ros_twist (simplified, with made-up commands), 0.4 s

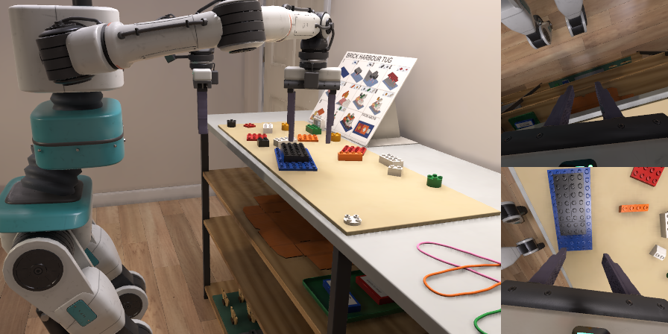R 569 -148 953, 0 0 -100, 89 -46 0, 77. L 354 108 934, 0 0 -100, 15 99 0, 46. Base. Camera 119 -1140 1204, 28 92 -29, 96 -29 1

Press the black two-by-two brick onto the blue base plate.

right_twist: {linear: {x: 0.000, y: 0.000, z: 0.000}, angular: {x: 0.00, y: 0.00, z: 0.00}}
right_gripper: {position: 0.078}
left_twist: {linear: {x: 0.000, y: 0.000, z: 0.000}, angular: {x: 0.00, y: 0.00, z: 0.00}}
left_gripper: {position: 0.046}
cmd_vel: {linear: {x: 0.234, y: 0.000}, angular: {z: 0.003}}
